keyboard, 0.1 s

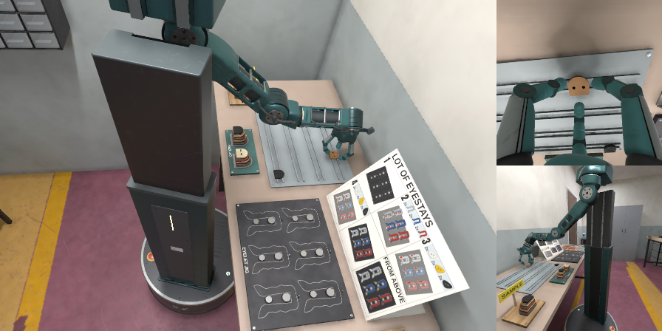R 434 944 807, 0 100 0, -46 0 -89, 46, tips 0 -32 152, 27 16 152, -27 16 152. Base. Camera 979, 8 80 60, 100 -10 0

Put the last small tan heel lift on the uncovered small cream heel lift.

> f2 w1 x1 thumb 0 2 0 index -1 -1 0 middle 2 -1 0
